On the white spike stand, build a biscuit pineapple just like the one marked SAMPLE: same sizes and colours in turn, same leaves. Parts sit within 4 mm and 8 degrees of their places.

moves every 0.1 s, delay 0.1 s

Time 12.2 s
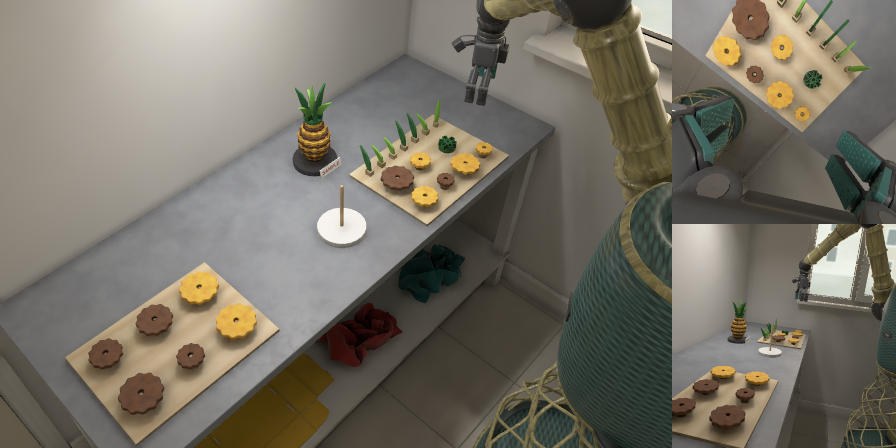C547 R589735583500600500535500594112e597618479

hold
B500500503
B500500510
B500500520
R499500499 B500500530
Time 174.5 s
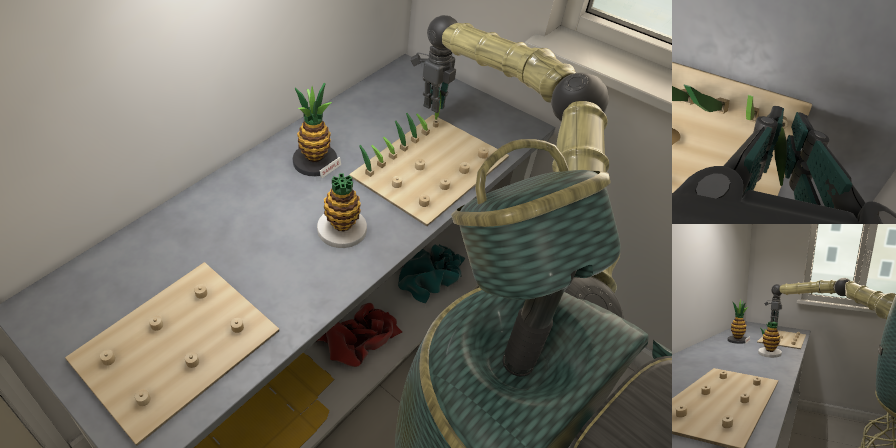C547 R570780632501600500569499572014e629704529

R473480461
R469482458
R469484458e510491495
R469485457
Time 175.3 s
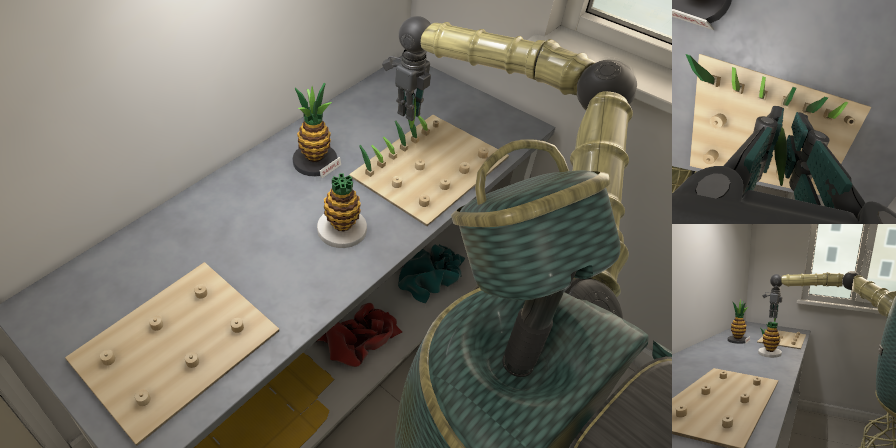C547 R546764599501600501569499572014e638693523

R469485458e495490498
R468484458e493488498
R469485457e491489499
R469484457e490488499
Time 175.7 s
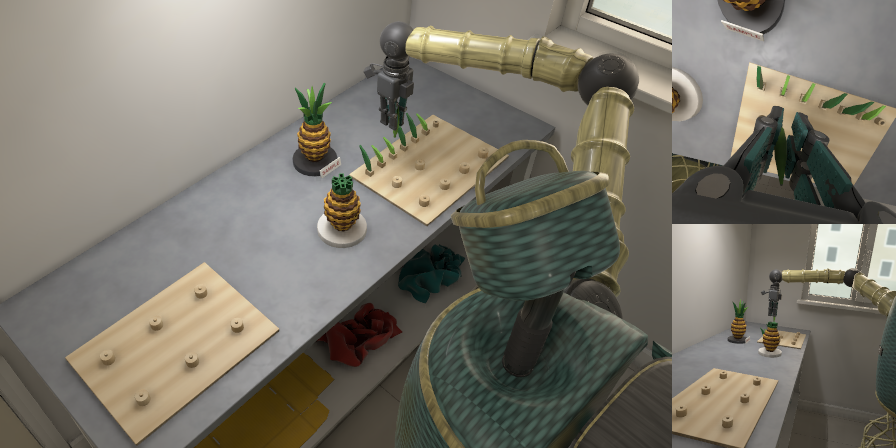C547 R533758581501600500569499572014e637689522

R469485457
R469485457
R469485458e484485498
R469484458e483487499
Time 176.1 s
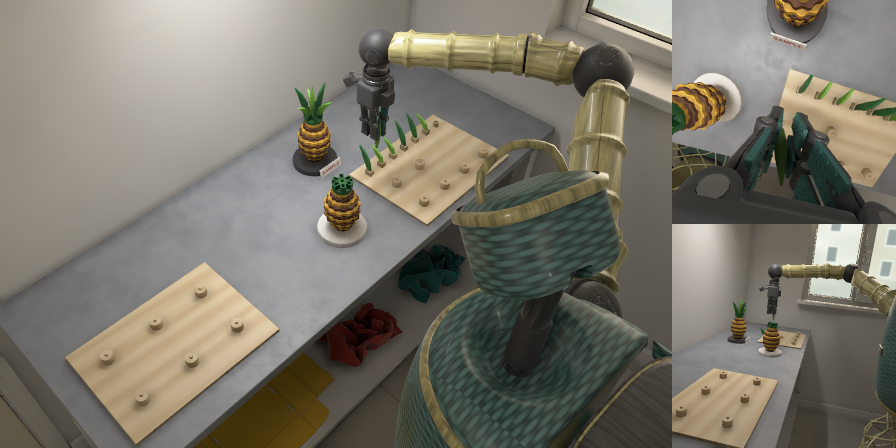C547 R520751563501600500569499572014e632683522

R469485458e481486498
R470485459e480484497
R471486460e480485497
R473487464e480486497
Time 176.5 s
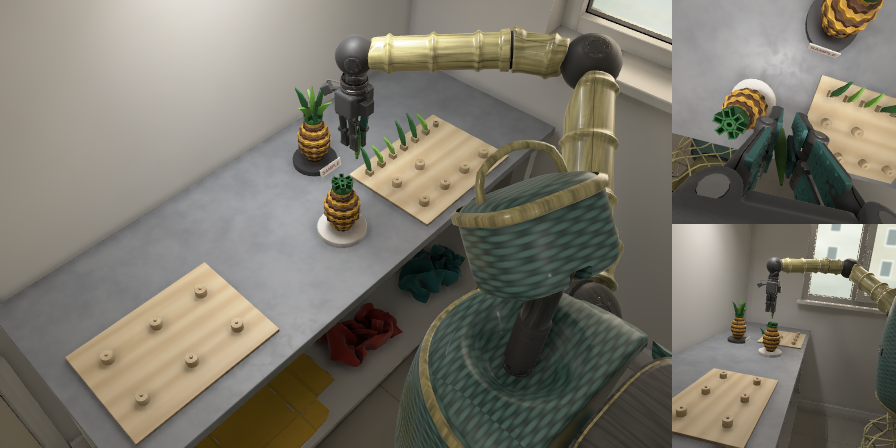C547 R507745545500600500570499572014e623676521

R479491470499500501500e484490498
R485495479
R492498488
R497499495
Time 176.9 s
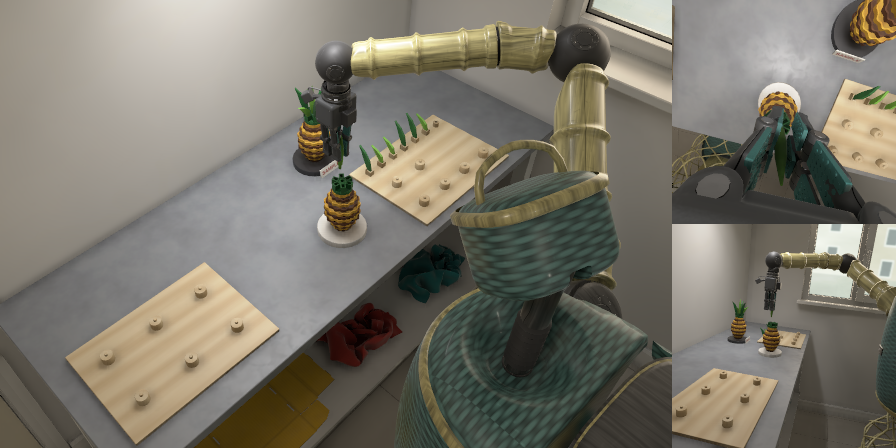C547 R497741532500600500570500572014e616671519

hold
R499500500
R499500500
R502502498
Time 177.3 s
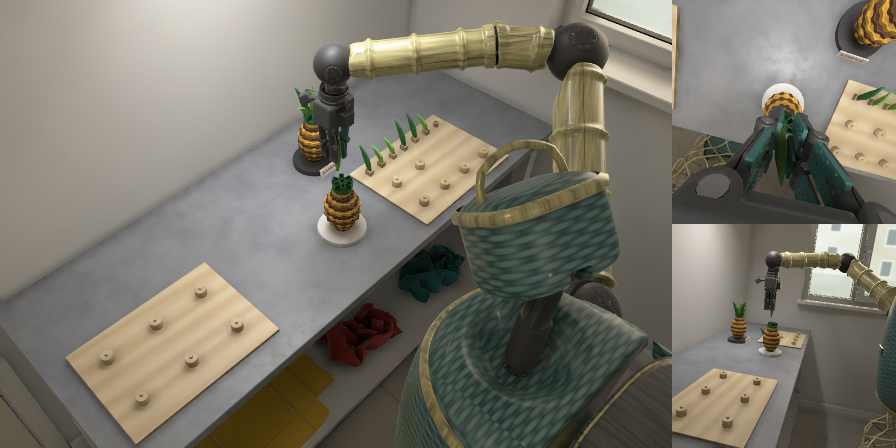C547 R496741531499600500570501572014e615670519

R507507496501500500500
R509511496502500500500
R506512497
R502511497501500499500
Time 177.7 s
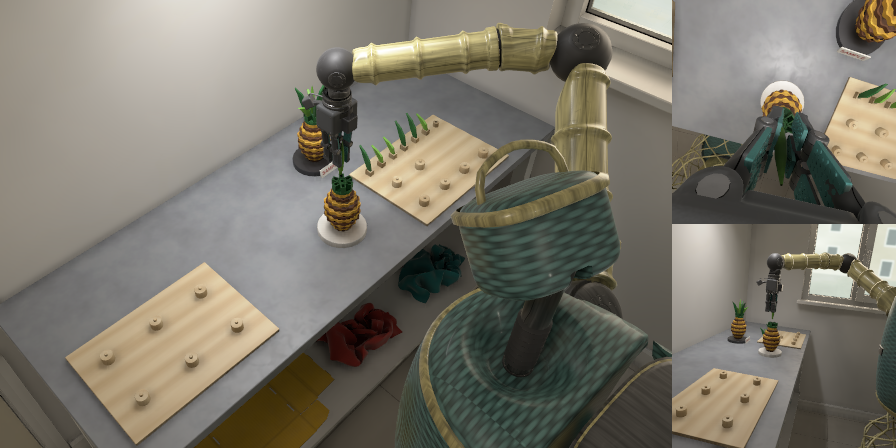C547 R499743530499600501570500572014e617671519

R500509499e499504502
R500509499e500506503
R500510500
R500507500
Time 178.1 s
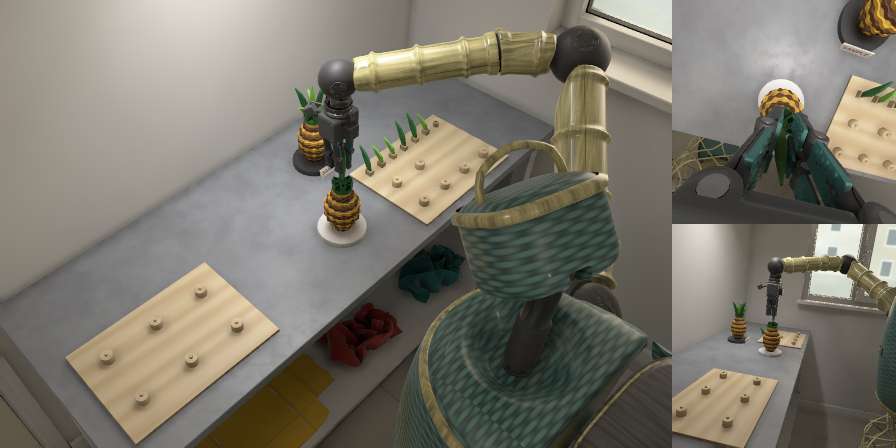C547 R499748529500600502570498572014e617673520

R500504499
R500501499
hold
hold
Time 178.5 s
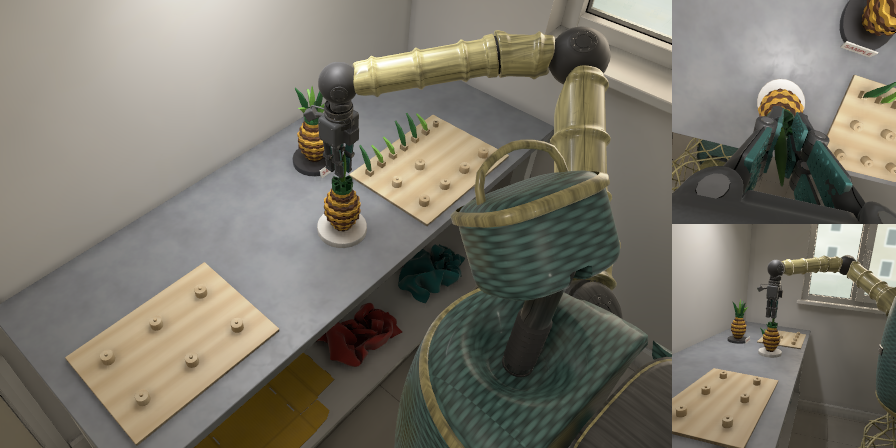C547 R499750529500600502570498572014e617673520

hold
R500499500500500500513
hold
hold
hold
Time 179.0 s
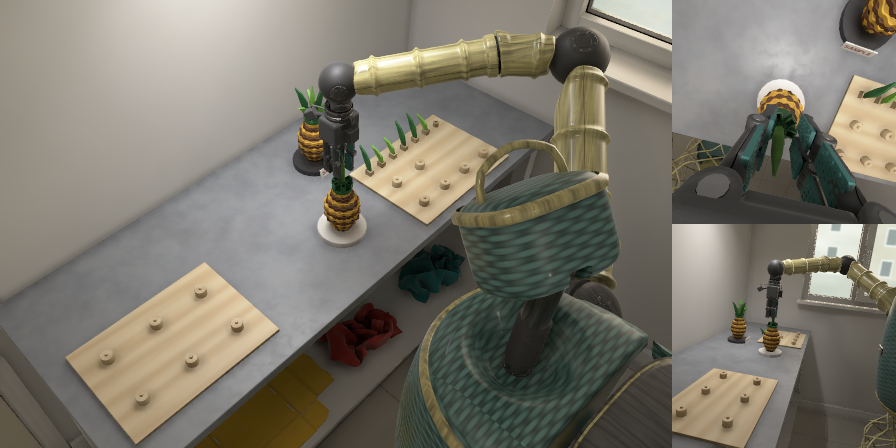C547 R499750529500600502570499572027e617673520

R500499499
R500492499
R499483499
R499472499e502492496
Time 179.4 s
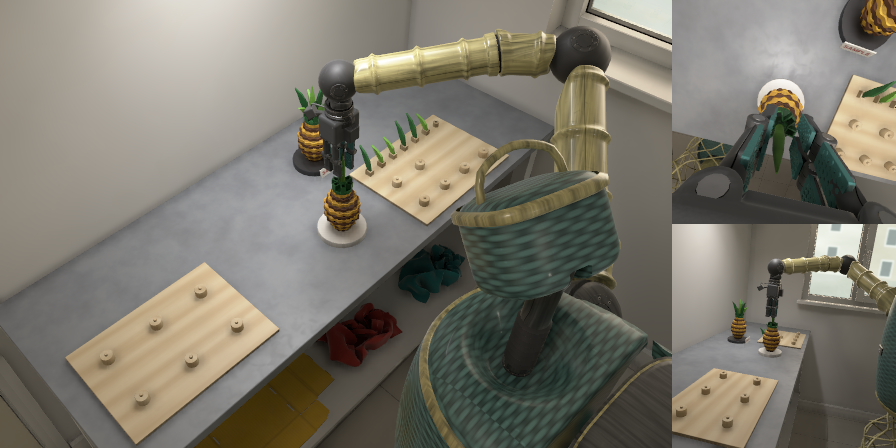C547 R499748529500600502570499572027e618673520

R500463500e503490494
R501458502e502488493
R502459506499500499500e500488493
R507477520498500498500e502497498
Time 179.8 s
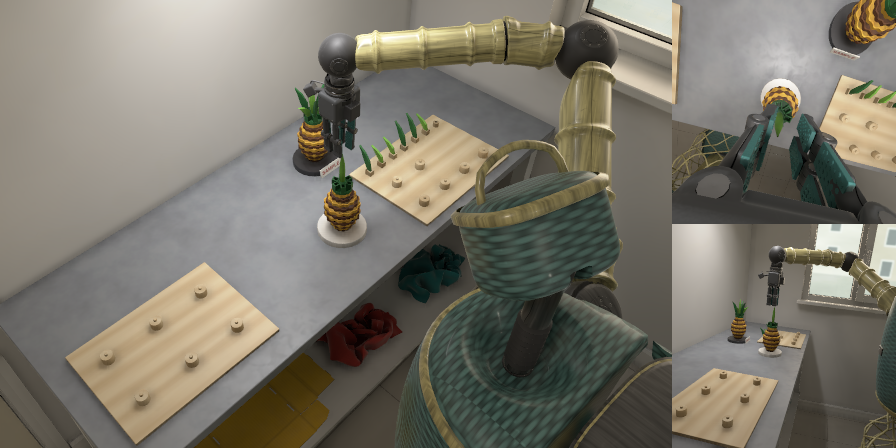C547 R500732530500600502570499572027e619668518

R513499534498500498500e504508504
R516518541497500498500e505515507
R516528540e504517508
R515530538499500498500e504518508
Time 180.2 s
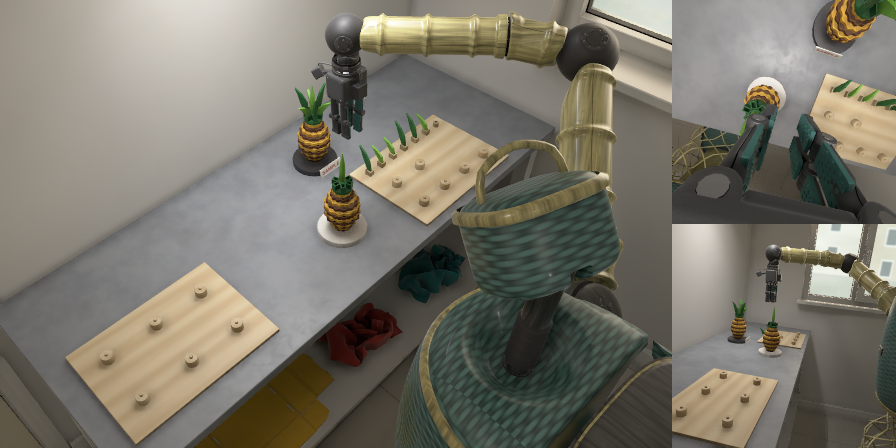C547 R505733544503600497570500572027e620670518

R515529538499500498500e502517508
R515531538e501518508
R515531539499500499500e500518508
R515530538499500499500e499516507
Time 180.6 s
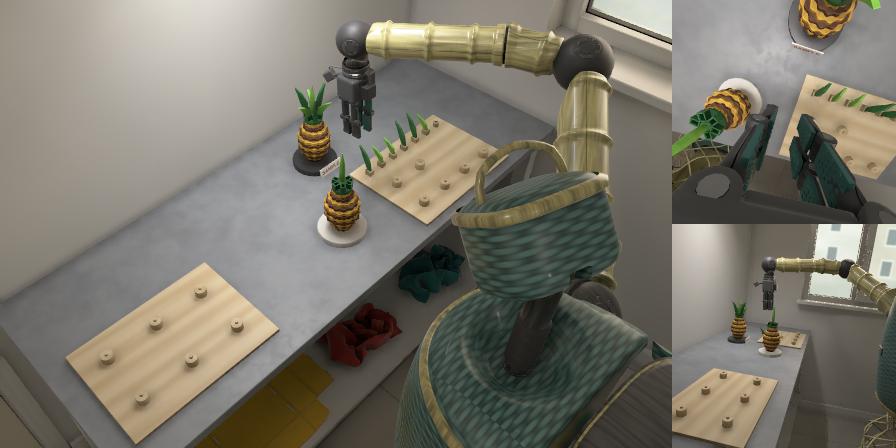C547 R512746561505600495570500572027e621678522

R515529537499500498500e497516507
R515530537e495516507
R514531537499500499500e493516507
R513533533499500499500e492517507
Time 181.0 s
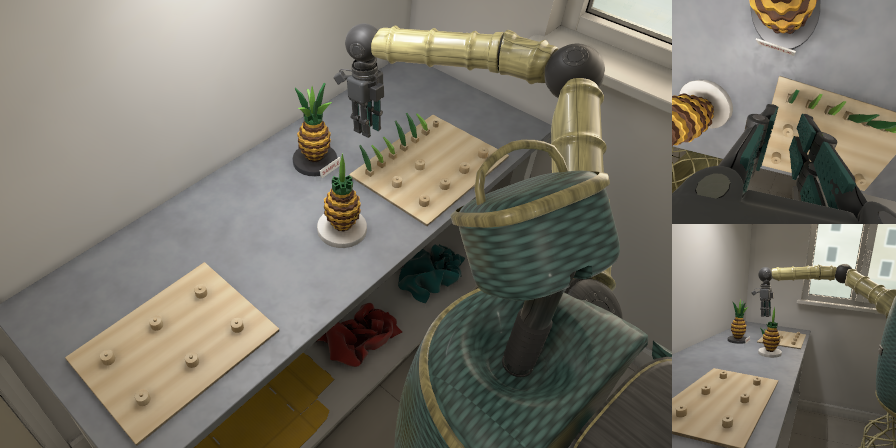C547 R519759578507599492570500572027e620686525

R511535528499500499500e491517507
R508535521500500499500e491517507
R505534514500500499500e492516506
R503528507e494513505
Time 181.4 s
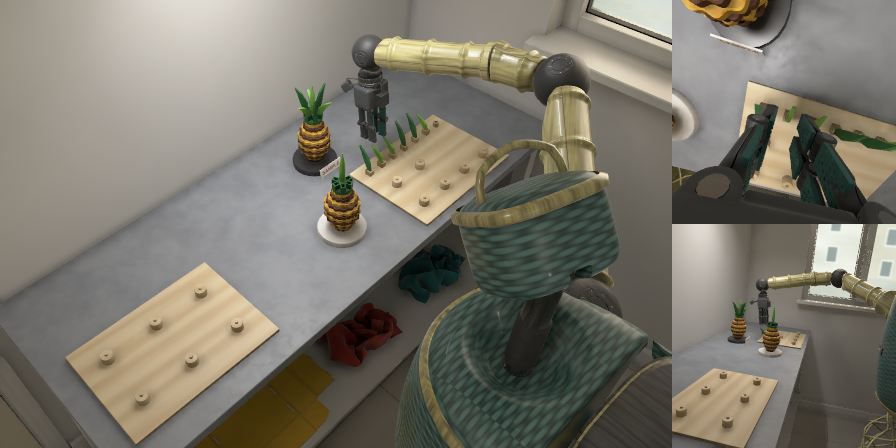C547 R523775589509599490570501572027e616693528

R501518502e497508503
R500508500
hold
hold
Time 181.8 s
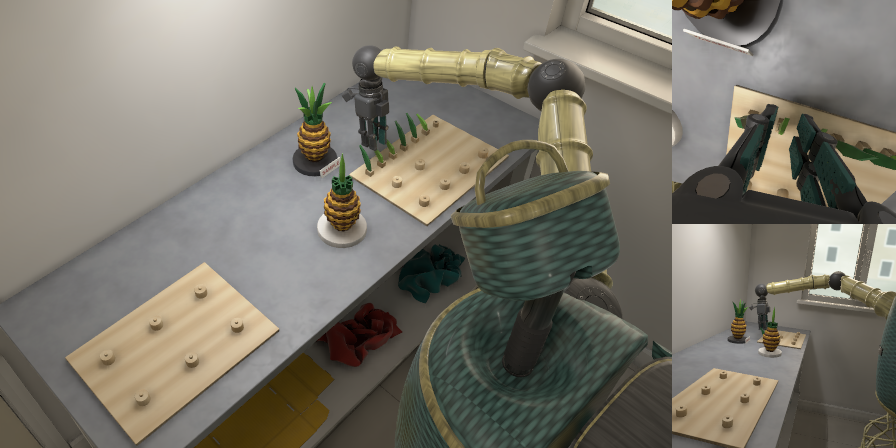C547 R524782591509599490570501572027e614697530

R500504499500500499500
R500510500
R500515500
R500517500
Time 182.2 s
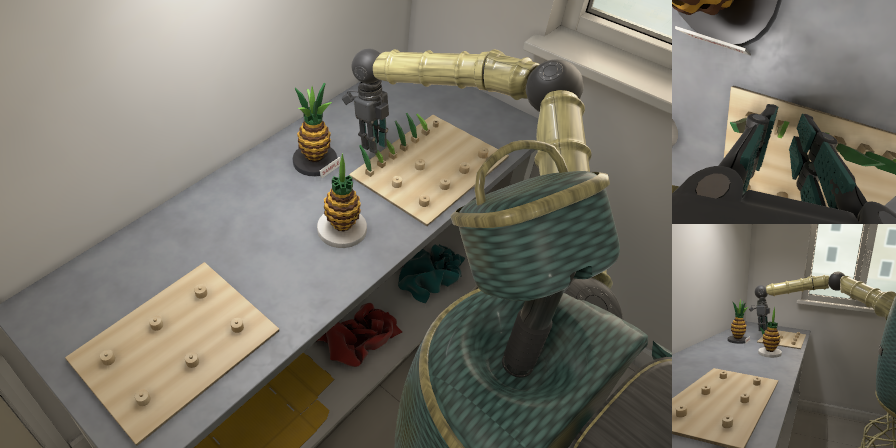C547 R524785591510599490570500572027e613698530

R499514499
R499510499
R500505499
hold
